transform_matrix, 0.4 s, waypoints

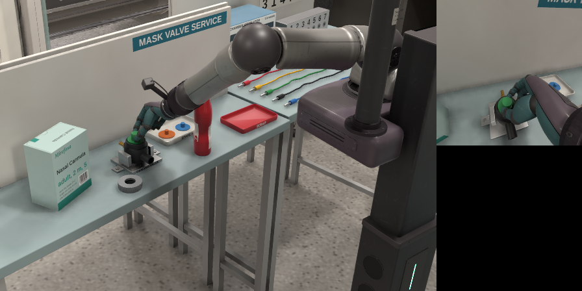R 517 400 984, 21 52 -83, 93 -37 0, 10, tips 15 29 124, 16 64 125, 7 44 67, -10 40 59, -21 40 54. Base. Camera -785 1077 1784, 70 -51 -50, -58 -81 3
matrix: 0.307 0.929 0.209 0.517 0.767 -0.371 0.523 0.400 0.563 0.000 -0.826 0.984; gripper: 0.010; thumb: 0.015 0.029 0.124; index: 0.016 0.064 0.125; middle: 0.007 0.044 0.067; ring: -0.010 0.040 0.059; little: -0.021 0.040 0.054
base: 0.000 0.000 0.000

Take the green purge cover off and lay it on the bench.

matrix: 0.308 0.928 0.208 0.518 0.767 -0.372 0.523 0.399 0.563 -0.002 -0.826 1.000; gripper: 0.000; thumb: 0.016 0.046 0.119; index: 0.017 0.048 0.120; middle: 0.007 0.044 0.063; ring: -0.010 0.041 0.057; little: -0.021 0.041 0.051
